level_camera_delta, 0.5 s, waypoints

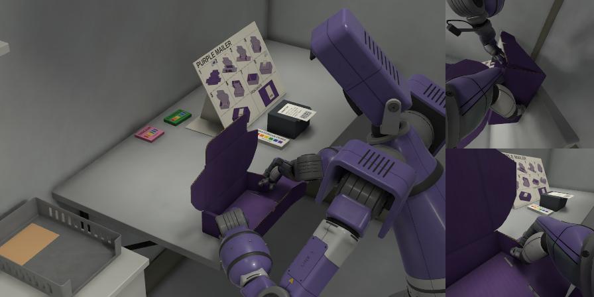R 124 1238 1716, -56 82 9, 3 -9 100, 0, tips 26 44 122, 20 54 126, 4 51 124, -12 45 120. L 3 1252 1492, -46 81 37, -57 5 -82, 5, tips 13 -38 123, 21 -58 124, 4 -59 124, -13 -59 121. Base. Camera 1273, 0 54 84, 100 0 0

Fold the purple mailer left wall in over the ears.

R501511501498500498500t495529484i499479490m501493496r500499499 L500515500507501511495t503492498i499503499m500501499r500501500 B500500500
